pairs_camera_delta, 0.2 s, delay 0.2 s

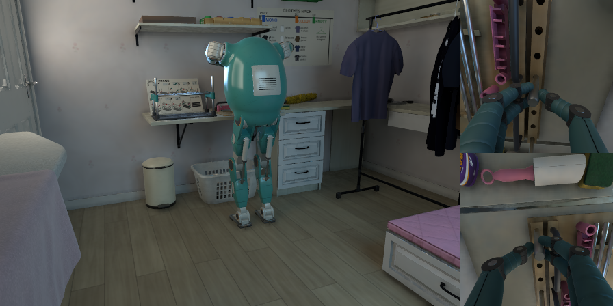R 246 -503 2759, 3 97 23, 33 21 -92, 4, tips 0 -11 145, 12 11 145, -12 11 146. L 35 -479 2685, 3 98 22, -35 -19 92, 4, tips 0 11 145, 12 -13 146, -12 -9 146. Base. Camera 1067, -2 -97 -24

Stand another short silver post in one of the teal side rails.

R: position x=-3 y=-34 z=-10 grip=-4 thumb thumb_x=+0 thumb_y=+12 thumb_z=-6 index index_x=+0 index_y=-10 index_z=-4 middle middle_x=+0 middle_y=-10 middle_z=-4 | L: position x=-3 y=-43 z=-11 grip=-4 thumb thumb_x=+0 thumb_y=-13 thumb_z=-6 index index_x=+0 index_y=+11 index_z=-4 middle middle_x=+0 middle_y=+9 middle_z=-4 | base forward=+0 left=+0 turn_left=+0.0
